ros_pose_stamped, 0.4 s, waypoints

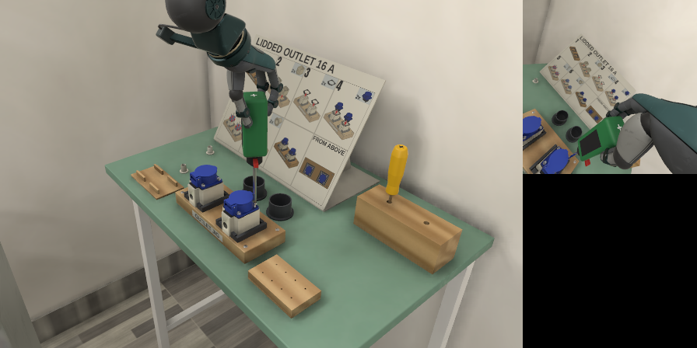R 273 -478 276, 3 -4 -100, 36 -93 5, 37, tips 2 22 123, 26 71 125, 8 76 125. Base. Camera -371 -174 608, 75 -38 -54, -44 -90 1
pose: {position: {x: 0.2726, y: -0.4777, z: 0.2760}, orientation: {x: 0.983, y: 0.181, z: 0.014, w: 0.022}}
gripper: {position: 0.0370}
thumb: {thumb_x: 0.0024, thumb_y: 0.0217, thumb_z: 0.1226}
index: {index_x: 0.0257, index_y: 0.0713, index_z: 0.1254}
middle: {middle_x: 0.0080, middle_y: 0.0762, middle_z: 0.1255}
base: {forward: 0.0000, left: 0.0000, turn_left: 0.000}

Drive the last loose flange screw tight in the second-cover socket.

pose: {position: {x: 0.2730, y: -0.4774, z: 0.2663}, orientation: {x: 0.983, y: 0.180, z: 0.015, w: 0.021}}
gripper: {position: 0.0222}
thumb: {thumb_x: 0.0173, thumb_y: 0.0598, thumb_z: 0.1095}
index: {index_x: 0.0206, index_y: 0.0468, index_z: 0.1167}
middle: {middle_x: 0.0082, middle_y: 0.0601, middle_z: 0.1205}
